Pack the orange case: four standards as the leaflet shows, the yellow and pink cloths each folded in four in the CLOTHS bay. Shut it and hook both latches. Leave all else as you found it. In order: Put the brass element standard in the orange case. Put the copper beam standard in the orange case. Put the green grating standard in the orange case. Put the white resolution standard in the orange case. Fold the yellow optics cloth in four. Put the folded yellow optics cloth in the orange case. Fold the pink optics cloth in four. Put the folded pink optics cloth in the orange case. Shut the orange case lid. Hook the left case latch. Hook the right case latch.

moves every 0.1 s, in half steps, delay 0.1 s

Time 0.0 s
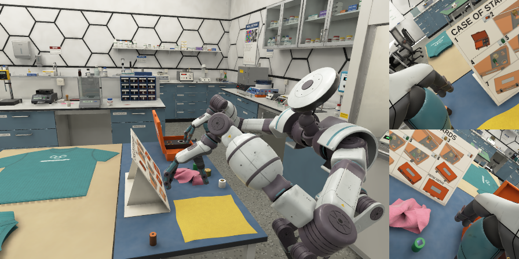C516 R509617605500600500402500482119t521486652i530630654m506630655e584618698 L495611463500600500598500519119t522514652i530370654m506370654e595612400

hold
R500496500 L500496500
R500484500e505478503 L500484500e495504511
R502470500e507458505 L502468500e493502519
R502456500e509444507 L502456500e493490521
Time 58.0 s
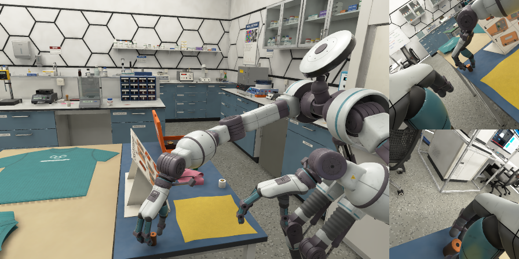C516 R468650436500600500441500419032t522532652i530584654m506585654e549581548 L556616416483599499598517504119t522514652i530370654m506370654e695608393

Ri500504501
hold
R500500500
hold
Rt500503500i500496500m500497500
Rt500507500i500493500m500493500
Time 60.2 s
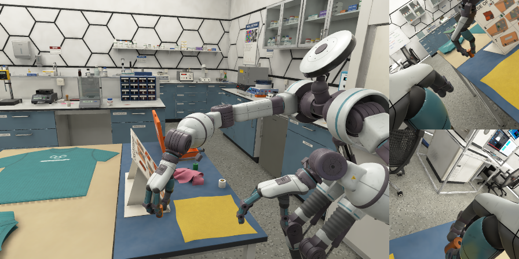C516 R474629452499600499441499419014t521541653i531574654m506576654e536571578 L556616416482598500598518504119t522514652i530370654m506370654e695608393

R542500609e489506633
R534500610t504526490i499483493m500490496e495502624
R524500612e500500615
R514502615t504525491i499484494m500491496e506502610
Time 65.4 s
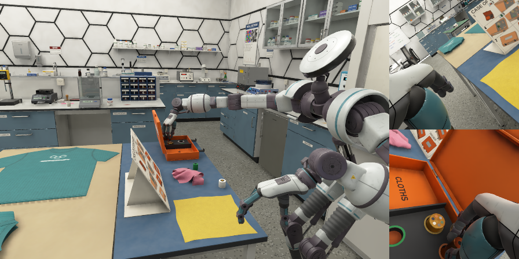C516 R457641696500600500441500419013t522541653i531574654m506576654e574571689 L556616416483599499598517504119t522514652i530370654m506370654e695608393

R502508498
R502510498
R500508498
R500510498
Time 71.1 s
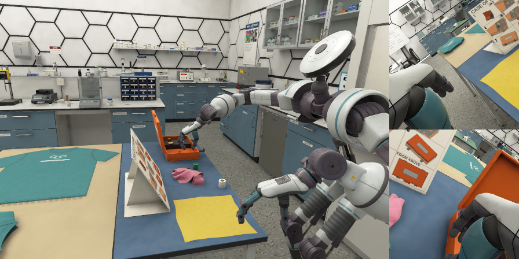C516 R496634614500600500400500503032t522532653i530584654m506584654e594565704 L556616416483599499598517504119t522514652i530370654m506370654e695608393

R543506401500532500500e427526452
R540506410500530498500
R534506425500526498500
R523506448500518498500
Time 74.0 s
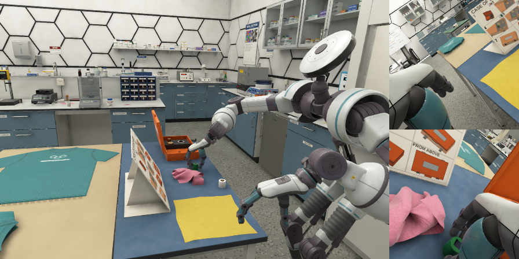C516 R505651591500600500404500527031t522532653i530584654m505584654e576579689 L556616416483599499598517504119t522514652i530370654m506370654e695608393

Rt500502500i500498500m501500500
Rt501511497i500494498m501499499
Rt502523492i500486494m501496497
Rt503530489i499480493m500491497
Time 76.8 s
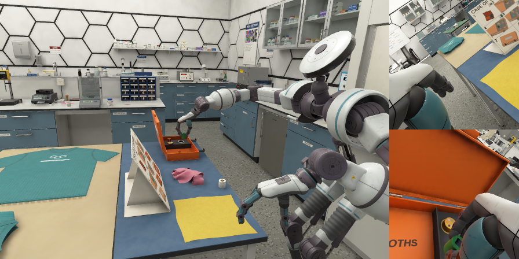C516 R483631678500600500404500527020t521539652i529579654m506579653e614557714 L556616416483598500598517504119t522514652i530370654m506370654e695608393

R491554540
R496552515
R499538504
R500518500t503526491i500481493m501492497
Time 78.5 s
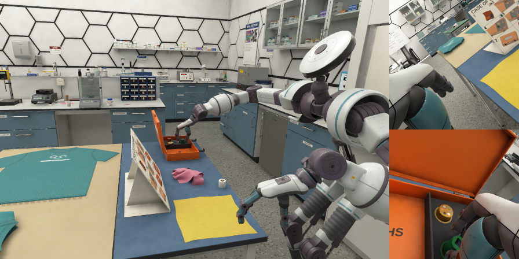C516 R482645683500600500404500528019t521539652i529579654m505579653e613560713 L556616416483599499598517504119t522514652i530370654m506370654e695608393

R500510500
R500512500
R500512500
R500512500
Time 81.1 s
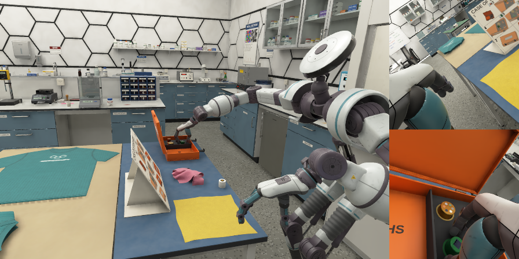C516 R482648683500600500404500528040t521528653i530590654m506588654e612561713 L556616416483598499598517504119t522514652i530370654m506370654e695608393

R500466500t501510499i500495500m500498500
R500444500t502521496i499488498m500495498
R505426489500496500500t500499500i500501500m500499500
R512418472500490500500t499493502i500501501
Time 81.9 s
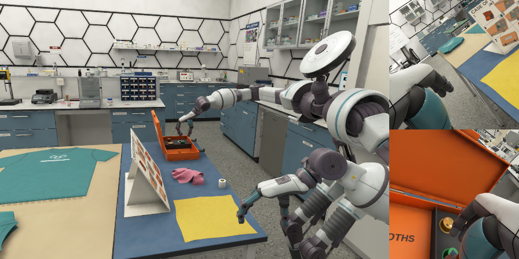C516 R488629670500600501401500512036t521530654i530586655m506586654e617556715 L556616416483598499598517504119t522514652i530370654m506370654e695608393

R539506391498462500500
R541506391498462498500
R541506391498462498500
R539508389500460498500
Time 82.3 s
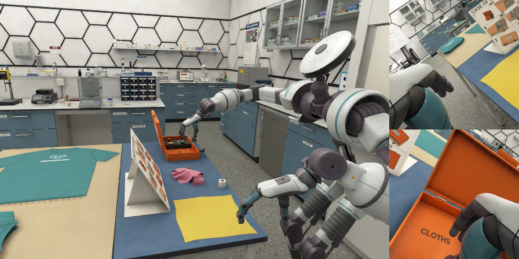C516 R496630648500600500401500485037t521529653i530586655m506586654e617557715 L556616416483599499598517504119t522514652i530370654m506370654e695608393

R539506389500460500500
R539506389498462500500e473506492
R539506391498462498500
R539504389498462498500
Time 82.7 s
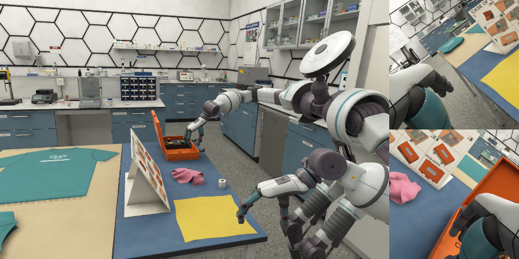C516 R504632626499600500409499459037t521529653i530586655m506586654e611559713 L556616416483599499598517504119t522514652i530370654m506370654e695608393

R541508387500460498500
R539506391500462500500
R539506391498462500500
R541506391498462498500
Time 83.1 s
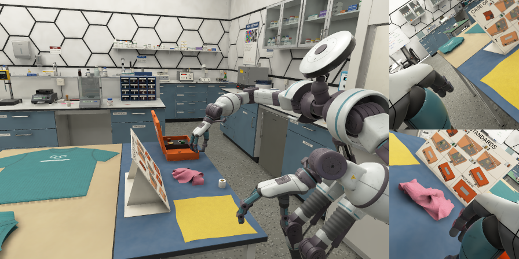C516 R513633604499600501423500436037t521529653i530586655m506586654e602564709 L556616416483599499598517504119t522514652i530370654m506370654e695608393

R539506391500462498500
R539504391500462498500e434520463
R539504391500462500500
R539504391498462500500
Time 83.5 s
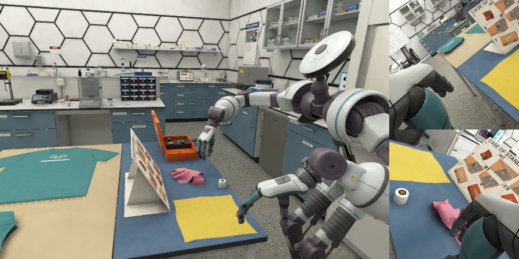C516 R521634585500600500441500419037t521529653i530586655m506586654e593568703 L556616416483599499598517504119t522514652i530370654m506370654e695608393

R541506391498462498500
R539504391500462498500
R537504394500462500500e427526438
R536506398500464500500e428520433
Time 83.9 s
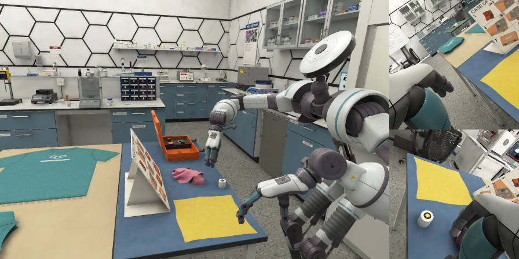C516 R529635563500600500465500407037t521529653i530586655m506586654e579573693 L556616416483599499598517504119t522514652i530370654m506370654e695608393

R532504413500470500500
R526504428498476498500
R518502455498484500500
R507500481
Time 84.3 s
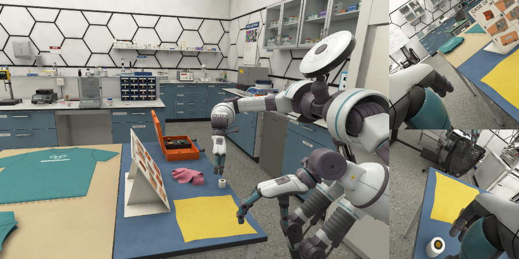C516 R537636543500600500488500401037t521529653i530586655m506586654e565578678 L556616416483599499598517504119t522514652i530370654m506370654e695608393

R502500498500498500500
hold
hold
R504512501t500497500i500504500m500504500
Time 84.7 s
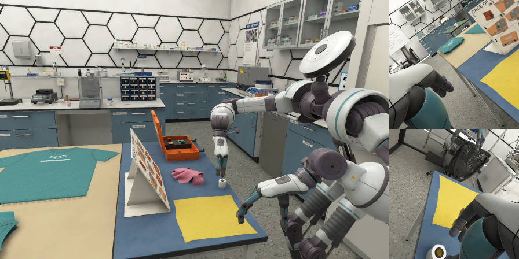C516 R537636542500600500490500401037t521529653i530586655m506586654e564578678 L556616416483599499598517504119t522514652i530370654m506370654e695608393

R514532502t500495500i500505500m500505500
R518554501
R514564500e508524501
R506560501e506520499
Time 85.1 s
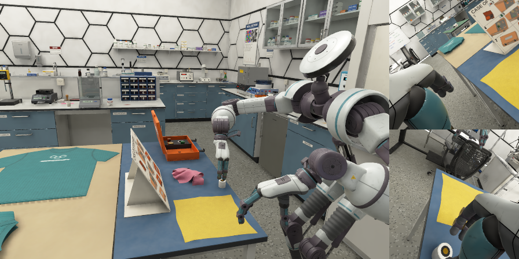C516 R540643542500600500489500401046t521525653i530591655m506591654e566582678 L556616416483598500598517504119t522514652i530370654m506370654e695608393

R502546500
R500528500
hold
R500502500
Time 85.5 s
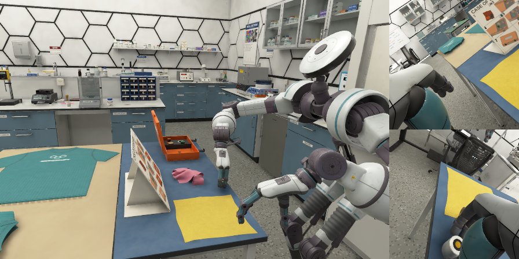C516 R540651542500600500489500401046t521525653i530591655m506591654e567585678 L556616416483599499598517504119t522514652i530370654m506370654e695608393

hold
Rt501502500i500499500
R500498500t501506500i500495500m500497500
R500494500t500509500i500492500m500493500
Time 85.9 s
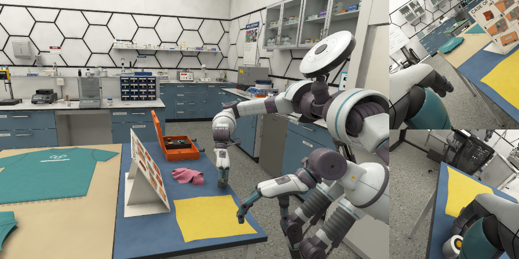C516 R540652542500600500489500401045t521526653i530591655m506591654e567585678 L556616416483599499598517504119t522514652i530370654m506370654e695608393

R500494500t500510500i500490500m500490500
Rt500504500i500494500m500495500
Rt500499500i500499500m500495500
Rt501508498i500494498m500498499
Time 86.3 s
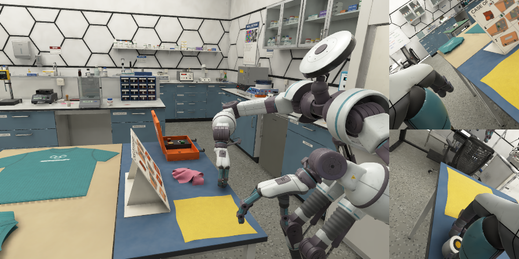C516 R540651542500600500489500401030t521532654i530583655m506583654e567585678 L556616416483599499598517504119t522514652i530370654m506370654e695608393

Rt502522494i500486496m500495498
Rt503534488i499478493m500491496
Rt504535487i499477492m500489496
Ri499476492
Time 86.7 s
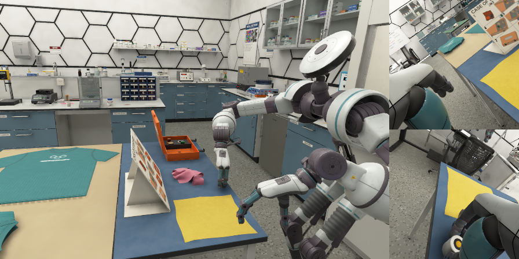C516 R540651542500600500489500401026t521535653i530581655m505582654e567585678 L556616416483599499598517504119t522514652i530370654m506370654e695608393

Rm501488496
R500490500
R500478500t503531489i499477492m501489496
R500458502t503529490i499479493m501490496
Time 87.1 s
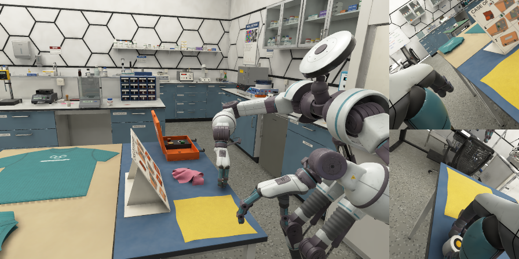C516 R540650542500600500489500401026t521536653i530581655m505582654e567585678 L556616416483599499598517504119t522514652i530370654m506370654e695608393

R500440502t503527491i500480493
R492424517500502500500t503525492i500481494m501491497
R485416538500504500500t502524492i500482494m501492497e517452534
R475432568500506500500t502524493i499483495e535450548
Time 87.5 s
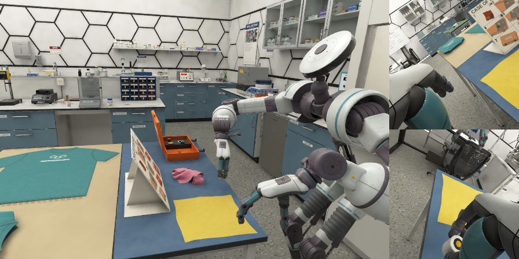C516 R539637544500600500489500401026t521535653i531581655m506582654e566580679 L556616416483598500598517504119t522514652i530370654m506370654e695608393

R468456589500508500500m500492497e553458559
R464484602500510498500t502525492i499482494m500491497e566470563
R461496607500510498500t503526492e569476561
R459500607500510500500e566478551
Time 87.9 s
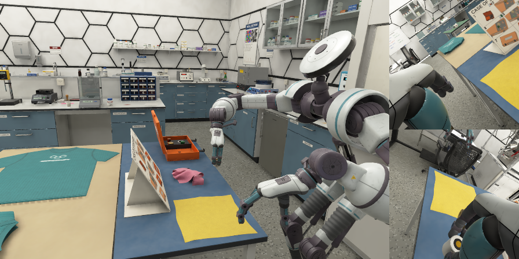C516 R532629565500600499482499402026t521535653i531581655m506582654e580570694 L556616416483598500598517504119t522514652i530370654m506370654e695608393

R461500607502510500500t503527492e563478548
R461500607502510500500t503527491i499481494e560478542
R461500607500510500500e558478536
R461500607500510500500
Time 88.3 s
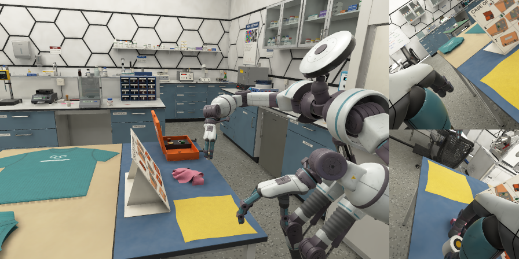C516 R524629584500600500476500403026t521535653i531581655m506582654e589567701 L556616416483598500598517504119t522514652i530370654m506370654e695608393

R463500606502510500500
R463500606502510500500
R460500605502510500500
R460500605500510500500
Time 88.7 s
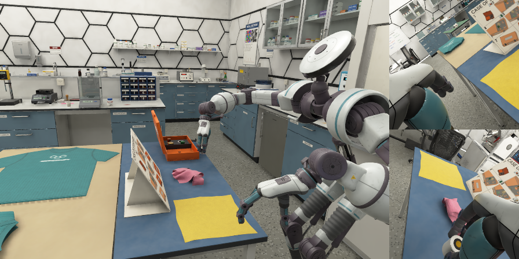C516 R516629605500600499469500405026t521535653i531581655m506582654e600563708 L556616416483598500598517504119t522514652i530370654m506370654e695608393

R461500607500510500500
R461500607502510500500
R461500607502510500500
R460500605502510500500
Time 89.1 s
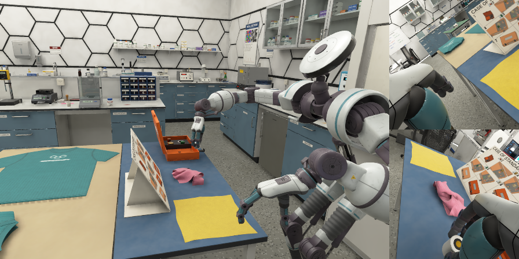C516 R507629627500600499463500407026t521535653i531581655m506582654e607561711 L556616416483598500598517504119t522514652i530370654m506370654e695608393

R461500607500510500500
R460500605500510500500e511490505
R463500606502510502500e507490503
R461500607502510502500e504494501
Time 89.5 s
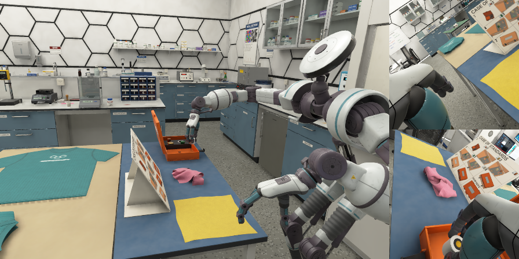C516 R499629648501600499456499410026t521535653i531581655m506582654e610560712 L556616416483598499598517504119t522514652i530370654m506370654e695608393

R463500606502510500500e496500499
R462500604502510500500
R460500605502510500500
R460502605500512500500
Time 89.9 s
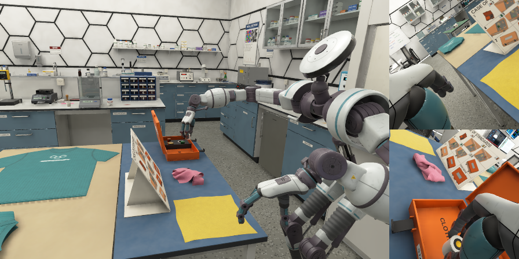C516 R491629670500600499450500413026t521535653i531581655m506582654e610559712 L556616416483598499598517504119t522514652i530370654m506370654e695608393

R460502605502512500500
R462506604502510502500
R462512602502510502500
R469532583502508500500e465512483
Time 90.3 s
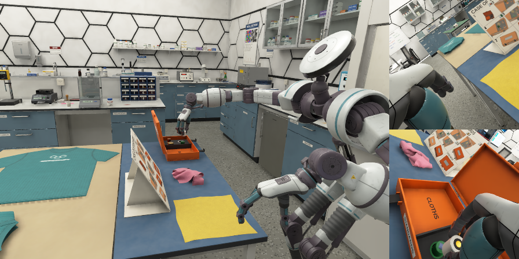C516 R483630691500600499444499417026t521535653i531581655m506582654e605562710 L556616416483598499598517504119t522514652i530370654m506370654e695608393

R479552551
R489556524502502500500
R497546507
R500528502
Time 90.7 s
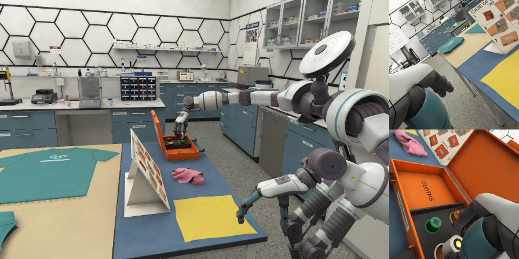C516 R479640701501600499441500419026t521535653i531581655m506582654e598566706 L555616416483599499598517504119t522514652i530370654m506370654e695608393

hold
hold
hold
hold
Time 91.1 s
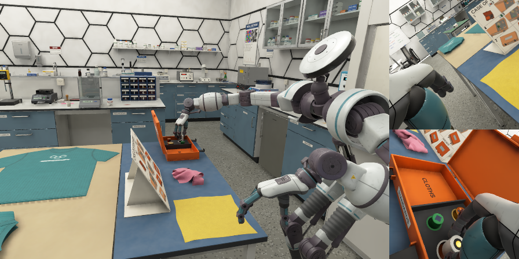C516 R479642701500600500441500419026t521535653i531581655m506582654e598566706 L556616416483598499598517504119t522514652i530370654m506370654e695608393

hold
R502504498
R501508496t504526492i498481494
R501512496
R499510496
R500510498
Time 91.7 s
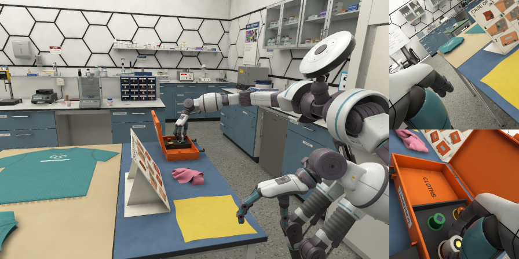C516 R479643700500600500441500419026t522535653i530581655m506582654e598567706 L556616416483599499598517504119t522514652i530370654m506370654e695608393

R500510498
R502510498
R500510498
R500510500
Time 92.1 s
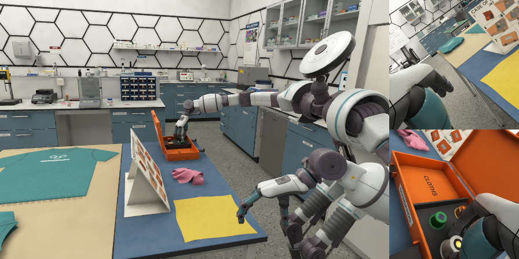C516 R479645700500600500441500419026t522535653i530581655m506582654e598567706 L556616416483599499598517504119t522514652i530370654m506370654e695608393

R500512500
R500512500
R500510500
R500510500
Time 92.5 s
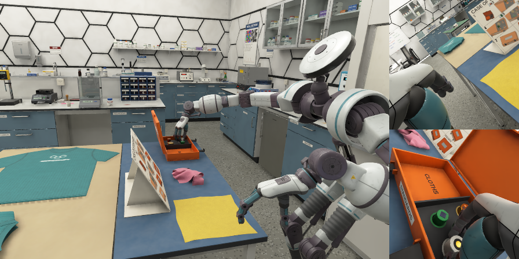C516 R479648700500600500441500419026t522535653i530581655m506582654e597568706 L556616416483598499598517504119t522514652i530370654m506370654e695608393

R500514500
R500500500
hold
hold
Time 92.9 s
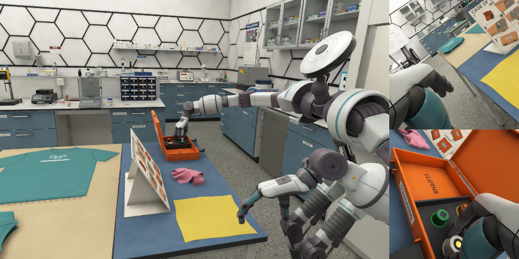C516 R479647700500600500441500419026t522535653i530581655m506582654e597568706 L556617416483599500598517504119t522514652i530370654m506370654e695608393

hold
Rt502526492i500481494
hold
R500502500t501521494i499485495m501493497 Lt500499500i500501500m500501500
